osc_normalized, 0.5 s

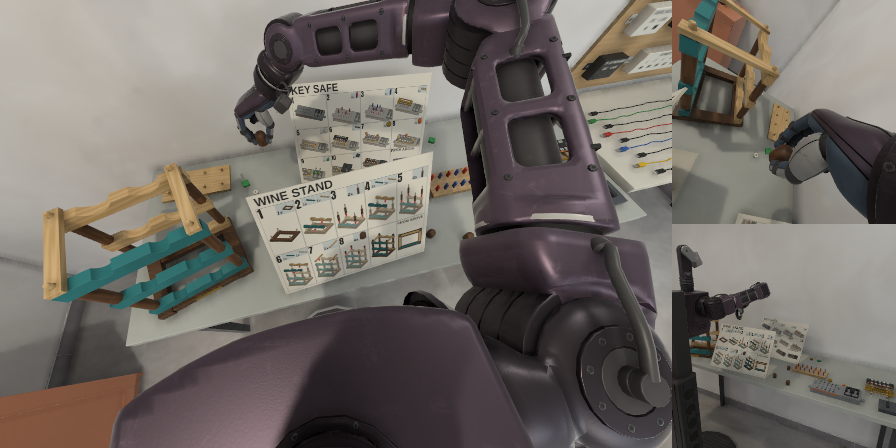R 533 53 287, -1 0 -100, 32 95 -1, 15, tips 13 26 104, 20 52 105, 5 55 105, -9 36 47, -18 35 43. Base. Camera 113 -16 641, 44 -10 -89, -23 -97 0

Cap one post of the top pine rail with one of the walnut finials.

[-0.122, 0.649, 0.253, 0.003, -0.002, 0.241, 1.00, 0.000, 0.000, 0.000, 0.000, 0.000, 0.000, 0.000, 0.000, 0.000, 0.000, 0.000, 0.000, 0.000, 0.000, 0.000, 0.000, 0.000, 0.000]
